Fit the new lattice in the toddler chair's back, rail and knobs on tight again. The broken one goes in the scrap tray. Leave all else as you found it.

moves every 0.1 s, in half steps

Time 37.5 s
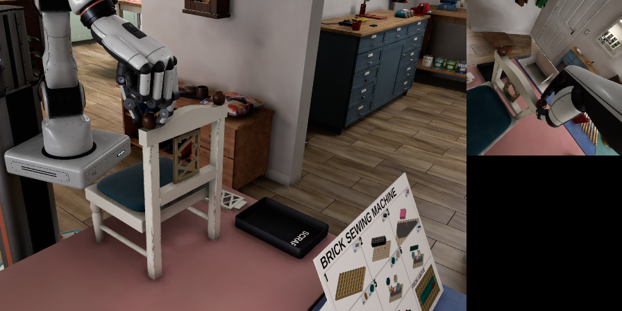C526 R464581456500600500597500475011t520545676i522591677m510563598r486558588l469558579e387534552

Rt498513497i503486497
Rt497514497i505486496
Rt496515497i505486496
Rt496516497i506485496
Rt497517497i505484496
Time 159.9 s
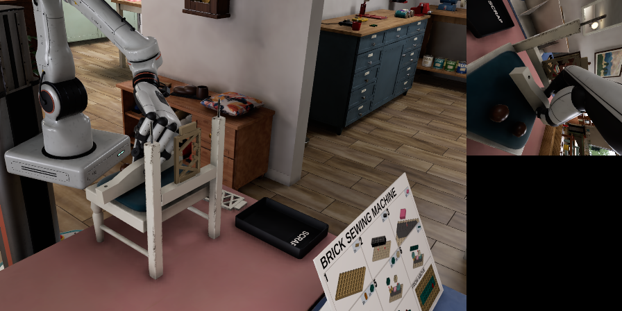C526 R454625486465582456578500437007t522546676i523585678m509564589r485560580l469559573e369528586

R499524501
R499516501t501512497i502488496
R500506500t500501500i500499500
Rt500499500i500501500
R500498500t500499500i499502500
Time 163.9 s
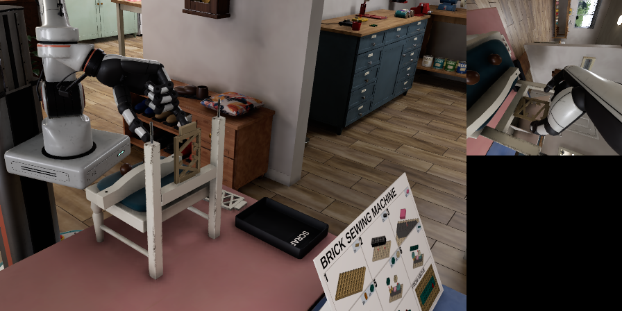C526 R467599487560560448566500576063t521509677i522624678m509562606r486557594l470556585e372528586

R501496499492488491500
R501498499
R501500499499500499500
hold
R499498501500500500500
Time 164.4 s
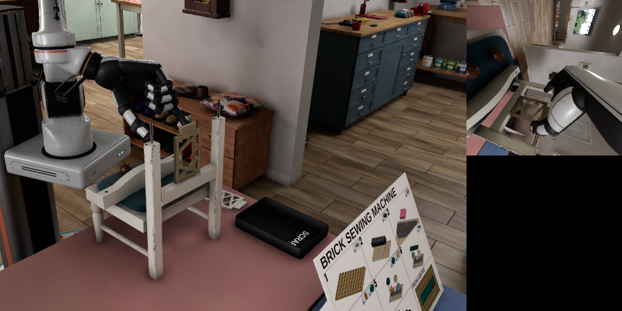C526 R467598486564557448563500578063t521509677i522624678m509562606r486557594l470556585e373528585

hold
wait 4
R501502501
hold
hold
hold
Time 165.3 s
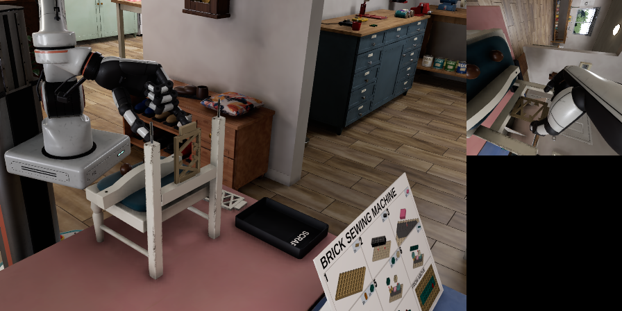C526 R467599487564557448563500578063t521509677i522624678m509562606r486557594l470556585e373528585

R513506491
R529512481
R538518476
R536518475
R531514477500500500500
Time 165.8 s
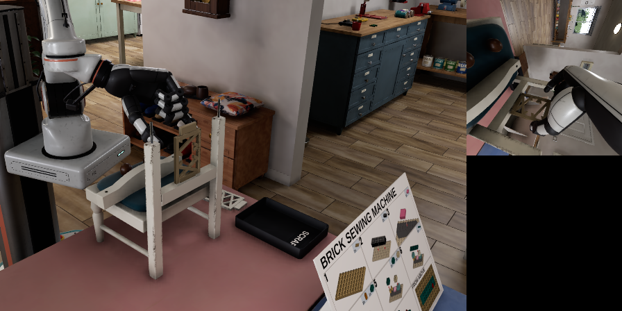C526 R474602482564558449563500578063t521509677i522624678m509562606r486557594l470556585e376528577

R526508481t500504500i500499500
R520506484t500509500i500493500
R518506487t500513500i500490500
R510504493t500512500i500490500
Rt500509500i500490500
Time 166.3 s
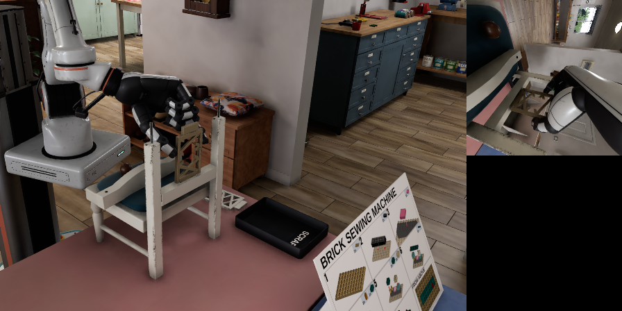C526 R480605478563558449563500578050t521518677i522617678m509562606r486557594l470556585e379529571

R499498501t501504500i500495500m500500499r500500499l500500499
Rt501511499i501488499m500499495r500500496l500500496
Rt502518498i502483498l501500496
Rt501518498m500500495r500500496l501501496
Rt501520497i502480497m500500495r500500496l501501496
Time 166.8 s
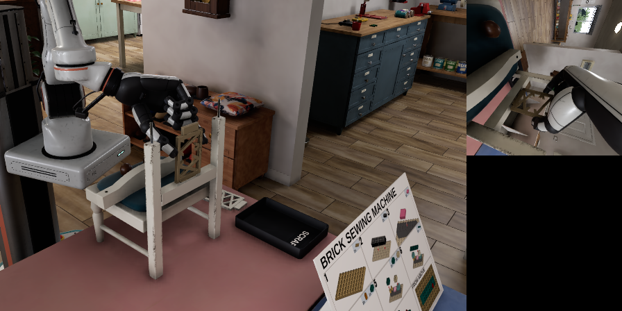C526 R480605477564558449563500578047t522519677i522615678m509561600r486557590l470556580e379529571

Rr500500496
R499490501i501480498m500500496r500501496l501501497
R499474501m500500496r500501496l500501497
R499462501
R498460504501500499500m500500496r500501496l500501497
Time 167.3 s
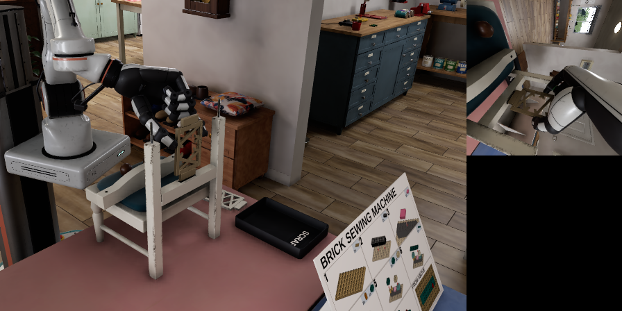C526 R480600478564557448563500578047t522519676i521615678m509562594r486558583l470558575e378528572

R494464511505504493500
R488468525509512486500m500501497r499501497l500501498
R478476547517522477500m500502498r499502498
R469482572523532463500
R470486585527536456500
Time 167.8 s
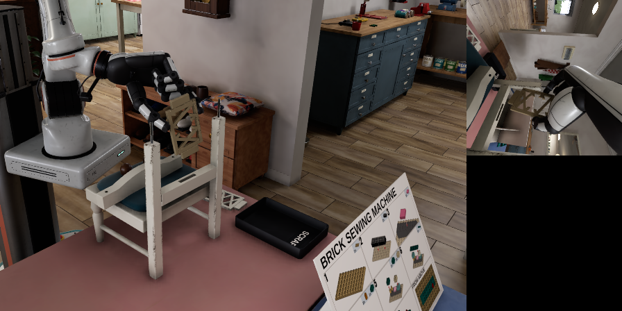C526 R475592490565551444574473562048t522519676i521615678m509564589r486560580l469559573e371528588

R485488584529534454500
R515490576531530457500
R548492561534522460500
R573492550535514465500
R589492543540510469500
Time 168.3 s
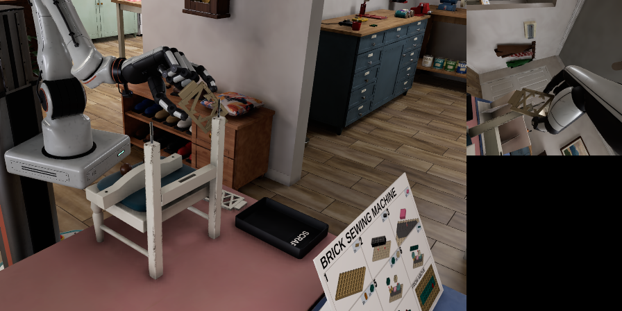C526 R485589507569546444568432528048t522519676i521615678m509564589r486560580l469559573e359531602

R597492541541508473500
R599492539542508478500
R595498538543510479500
R586506532545512481500
R581514526546514482500
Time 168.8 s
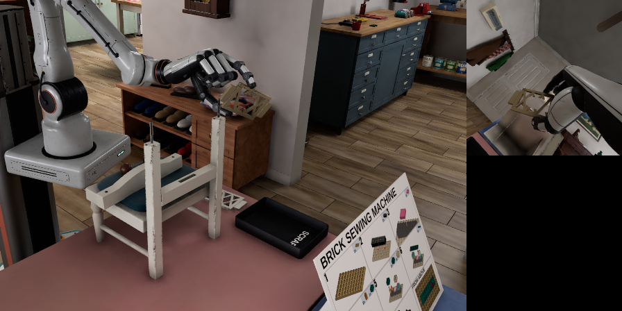C526 R510590518572554457554417487048t522519676i521615678m509564589r486560580l469559573e364528588

R571524519546516485500
R563536513546520488500
R555548507546524488500
R547558501544528489500
R536568494542532489500
